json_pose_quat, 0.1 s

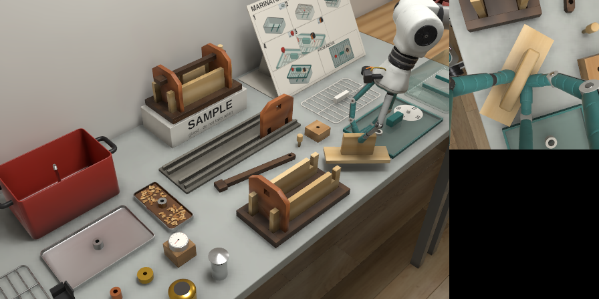R 378 -291 98, 24 19 -95, 54 -84 -4, 8, tips 0 -19 199, 6 5 198, -2 5 199. Base. Camera 64 688 865, 46 -62 -63, -82 -58 -3
{"arm": {"position": [0.378, -0.291, 0.098], "rotation": [0.061, -0.949, -0.276, -0.143], "gripper": 0.008, "thumb": [0.000, -0.019, 0.199], "index": [0.006, 0.005, 0.198], "middle": [-0.002, 0.005, 0.199]}, "base": [0.000, 0.000, 0.000]}

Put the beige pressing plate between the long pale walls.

{"arm": {"position": [0.383, -0.272, 0.158], "rotation": [0.063, -0.939, -0.309, -0.137], "thumb": [0.000, -0.001, 0.194], "index": [-0.010, -0.006, 0.190], "middle": [0.014, -0.009, 0.189]}}
